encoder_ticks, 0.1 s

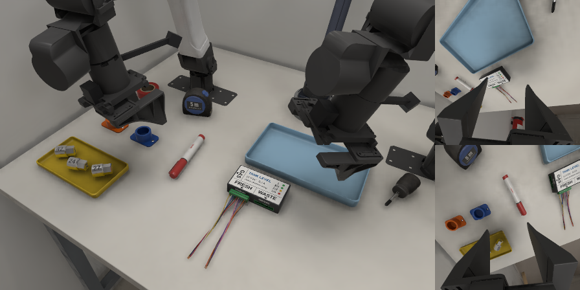R joints 7 18 83 84 83 18, 343 -227 131, -10 12 -99, 20 98 10, 75. L joints 37 -2 106 62 80 -5, 271 111 121, 9 -28 -96, 68 72 -14, 75. Camera 706 150 511, -63 -39 -68, -52 85 0
2132,2251,2996,3002,2987,2254,75,2467,2029,3252,2749,2963,1996,75

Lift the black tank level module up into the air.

2165,2222,3035,2996,2966,2316,75,2465,2030,3295,2665,2912,1867,75
